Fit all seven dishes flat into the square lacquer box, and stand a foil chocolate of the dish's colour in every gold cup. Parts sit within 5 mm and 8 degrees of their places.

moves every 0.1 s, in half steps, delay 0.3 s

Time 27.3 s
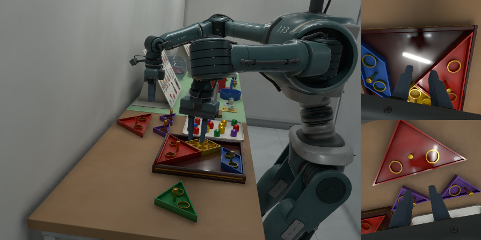C518 R476601604499600500511500599028e539527642 L516606509500600500406500534028e520530439

L474500403498490500500
L474502403498490500500e565494437
L476504404500490500500e568494444
L476510404500490500500e564500454
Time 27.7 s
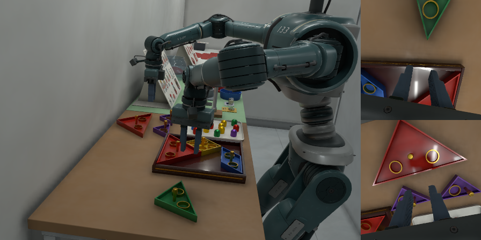C518 R476601604499600500511500599028e539527642 L511606490500600500404499528028e534530421

L476518406498490500500e556506464
L479528422498492500500e539508477
L486540448500494502500e518508491
L494538470
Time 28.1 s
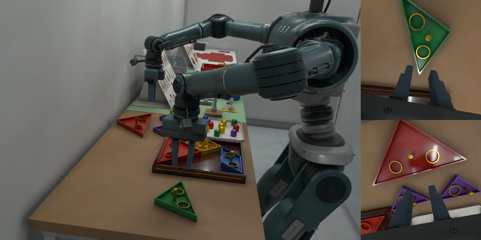C518 R476601604499600500511500599028e539527642 L506608469500600500402500521028e548530411

L498518487498498500500
hold
L500500502500500500500
hold
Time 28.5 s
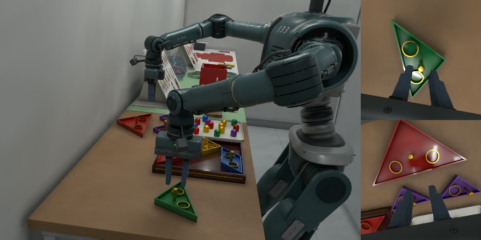C518 R476601604499600500511500599028e539527642 L504615461500600500402500518028e551531409

hold
L500516502
L500534502500500500492
L500536500
L500526500
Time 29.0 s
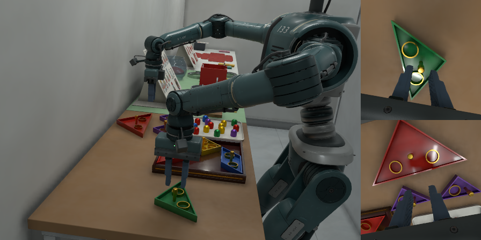C518 R476601604499600500511500599028e539527642 L504615461499600500402499518028e550532410

L500514500
hold
hold
L500498500500500502480
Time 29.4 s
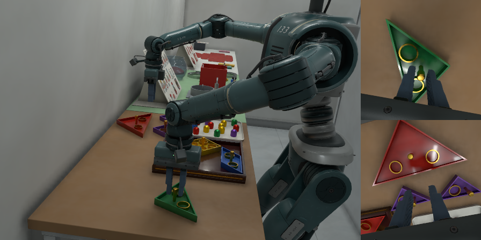C518 R476601604499600500511500599028e539527642 L504622461500600500402500518020e549533411

hold
L500500500500500500500
hold
hold
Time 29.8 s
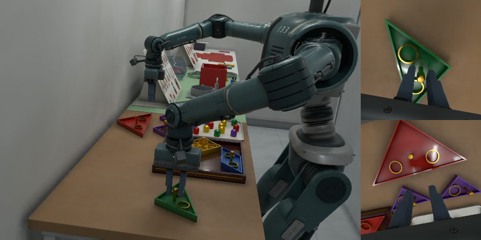C518 R476601604499600500511500599028e539527642 L504622461499600500402499518013e549533411

hold
L501458504500502500500
L504416511500508500500
L516410534500528500500
L529428559500550500500
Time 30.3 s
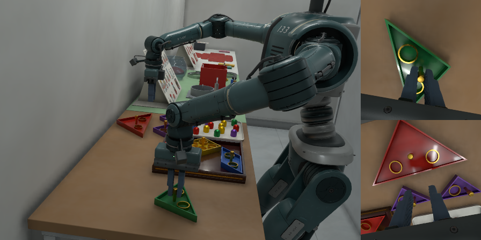C518 R476601604499600500511500599028e539527642 L504621461499600500402499518012e550532410

L539456579500564498500
L543480590500572498500e447486532
L547494593500576500500e436490544
L547500593500578500500e431492552
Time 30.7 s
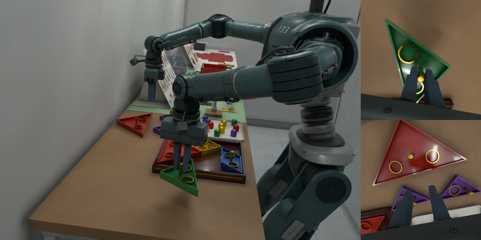C518 R476601604499600500511500599028e539527642 L510603473499600500413499550012e548529411

L547500593500576498500
L545498592500576498500
L547500593500576500500
L547500593500576500500
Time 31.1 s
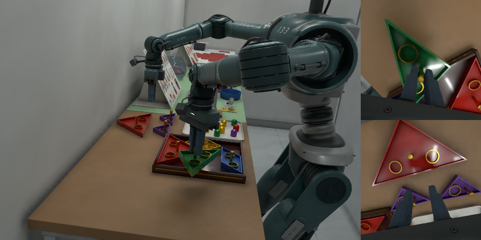C518 R476601604499600500511500599028e539527642 L519602491499600500449500586012e533527422

L545500592500576498500e437494602
L545500592502576498500
L545500592502576500500
L547500593500576500500
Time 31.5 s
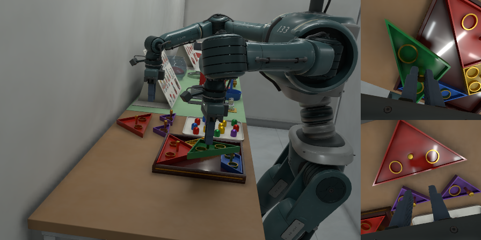C518 R476601604499600500511500599028e539527642 L529602512499600499506501600012e517527443

L545502592500574500500
L545506592500574498500
L545516592500576498500
L542528586502572500500
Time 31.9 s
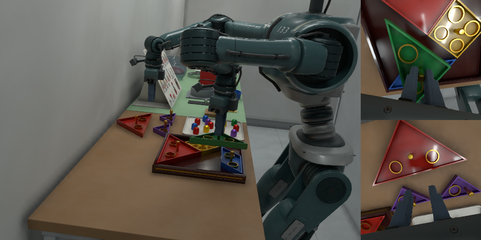C518 R476601604499600500511500599028e539527642 L539603532499600500561501580012e510528469

L531542561502552500500
L517550536500530500500
L507534516
hold
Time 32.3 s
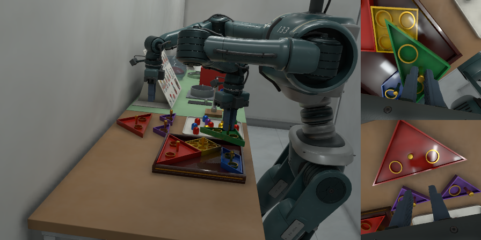C518 R476601604499600500511500599028e539527642 L549607552499600500593500537012e510533492

L498500500502500500500
hold
hold
L502502498500500498500
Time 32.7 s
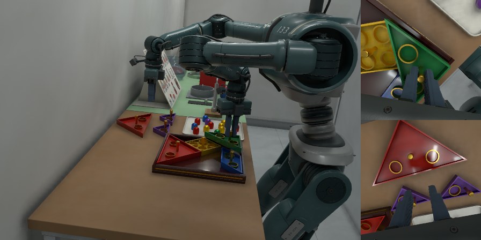C518 R476601604499600500511500599028e539527642 L551613555499600500596501529012e511535495

L502508498502500498500
L502518498
L500526500
L500524500
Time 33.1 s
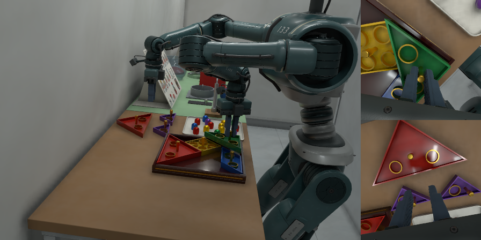C518 R476601604499600500511500599028e539527642 L551614555500600501596500528012e511536494

L500518500
L500510500
hold
hold
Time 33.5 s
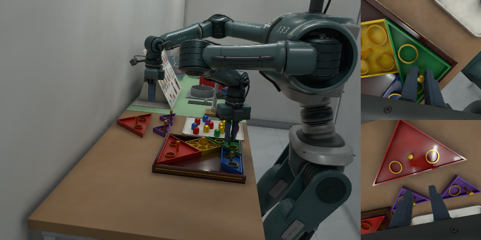C518 R476601604499600500511500599028e539527642 L551619555500600502596499528012e511539494

L500502500500500500510
L500502500500500500508
hold
hold
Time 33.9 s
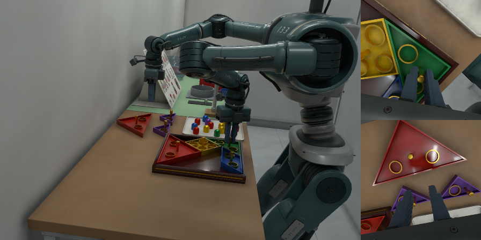C518 R476601604499600500511500599028e539527642 L551620555500600502596500528012e511539495

R500494500 L500482500
R500486500 L500452500
R500484500 L500434500
L500428500
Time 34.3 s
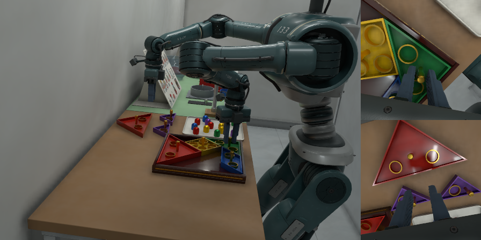C518 R476601604499600500511500599028e539527642 L551618555500600502596500528020e511538494

L500434500
L498446500
L500464500
L500484500
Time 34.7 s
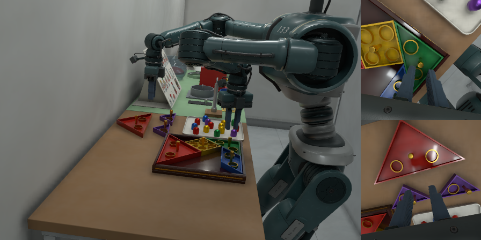C518 R476599604499600500511500599028e539526642 L551603555500600502596500528020e510530493

hold
hold
hold
R500510500e498508500 L500512500e502504502
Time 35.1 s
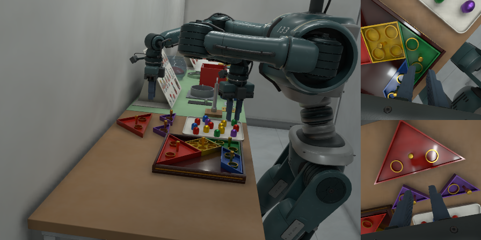C518 R476599604499600500511500599028e539526642 L551599554500600502596500528020e510527492

R500526500e498524498 L500528500e500520502
R500540500e500538500 L500538502e500536500
R500540500e500544500 L500540500e500542498
R500532500e500536500 L500532500e500534500
R500518500e500520500 L500518500e500522500
